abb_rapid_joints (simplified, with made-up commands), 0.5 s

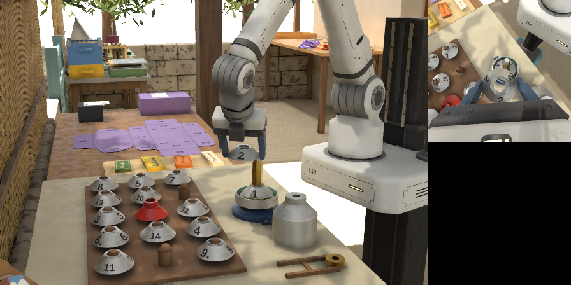R joints -11 24 113 -16 69 -22, 448 20 161, -36 -33 -87, -67 74 0, 76. Torso joints 509. Camera 1128 961 511, -52 -81 -27, -84 54 -1
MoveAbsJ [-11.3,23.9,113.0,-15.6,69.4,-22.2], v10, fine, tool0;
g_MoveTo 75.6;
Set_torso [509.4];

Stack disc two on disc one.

MoveAbsJ [-9.4,18.8,123.8,-16.3,64.4,-20.8], v150, fine, tool0;
g_MoveTo 65.9;
